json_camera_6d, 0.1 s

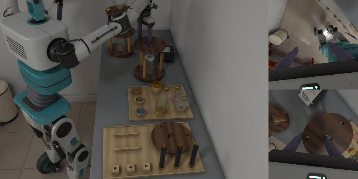R 65 -311 1587, -1 78 63, 58 52 -63, 84. L -501 -421 1537, -18 87 45, 75 42 -52, 128. Base. Camera 984, 0 -78 -63
{"right": {"position": [0.065, -0.311, 1.587], "rotation": [0.817, -0.357, 0.452, 0.576, 0.519, -0.631], "gripper": 0.084}, "left": {"position": [-0.501, -0.421, 1.537], "rotation": [0.643, -0.246, 0.725, 0.745, 0.419, -0.518], "gripper": 0.128}, "base": [0.000, 0.000, 0.000]}

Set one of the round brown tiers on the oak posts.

{"right": {"position": [0.065, -0.309, 1.588], "rotation": [0.817, -0.357, 0.452, 0.576, 0.516, -0.634], "gripper": 0.076}, "left": {"position": [-0.501, -0.421, 1.537], "rotation": [0.643, -0.246, 0.725, 0.745, 0.420, -0.518], "gripper": 0.128}, "base": [0.000, 0.000, 0.001]}
